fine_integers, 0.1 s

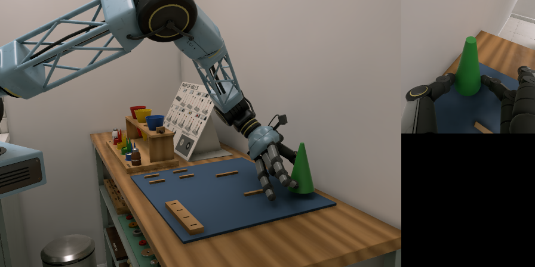R 669 -521 59, -2 -77 -64, -100 3 -1, 54, tips 0 -40 176, 30 112 167, 0 37 178, -30 112 167. Base. Camera -261 -901 411, 78 59 -22, 60 -80 -4
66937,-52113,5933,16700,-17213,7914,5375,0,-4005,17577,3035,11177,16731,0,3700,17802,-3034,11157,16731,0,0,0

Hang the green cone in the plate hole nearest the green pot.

66806,-51388,6070,16334,-18106,7282,3929,0,-2757,17305,3034,10377,17231,0,1802,17388,-3034,10357,17231,-1,-2,-3
